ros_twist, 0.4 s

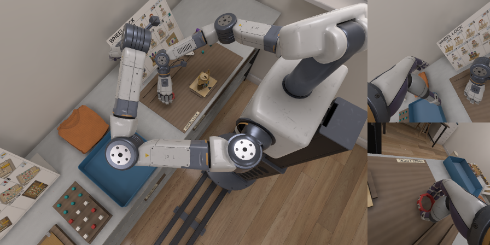R 518 51 881, 1 -1 -100, -61 79 -1, 54, tips 15 12 124, 21 81 125, 4 82 125, -13 76 122, -28 78 109. L 587 146 1242, 0 0 -100, -100 0 0, 96, tips 15 12 123, 21 -106 124, 4 -106 125, -13 -107 122, -28 -104 102. Base. Camera 126 401 1880, 22 -25 -94, -81 -59 -3

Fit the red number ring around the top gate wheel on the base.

right_twist: {linear: {x: -0.081, y: -0.142, z: 0.174}, angular: {x: -0.01, y: -0.01, z: -1.16}}
right_gripper: {position: 0.040}
right_thumb: {thumb_x: 0.000, thumb_y: 0.000, thumb_z: 0.000}
right_index: {index_x: 0.000, index_y: 0.000, index_z: 0.000}
right_middle: {middle_x: 0.000, middle_y: 0.000, middle_z: 0.000}
right_ring: {ring_x: 0.000, ring_y: 0.000, ring_z: 0.000}
right_little: {little_x: 0.000, little_y: 0.000, little_z: 0.000}
left_twist: {linear: {x: 0.000, y: 0.000, z: 0.000}, angular: {x: 0.00, y: 0.00, z: 0.00}}
left_gripper: {position: 0.096}
left_thumb: {thumb_x: 0.000, thumb_y: 0.000, thumb_z: 0.000}
left_index: {index_x: 0.000, index_y: 0.000, index_z: 0.000}
left_middle: {middle_x: 0.000, middle_y: 0.000, middle_z: 0.000}
left_ring: {ring_x: 0.000, ring_y: 0.000, ring_z: 0.000}
left_little: {little_x: 0.000, little_y: 0.000, little_z: 0.000}
cmd_vel: {linear: {x: 0.000, y: 0.000}, angular: {z: 0.000}}
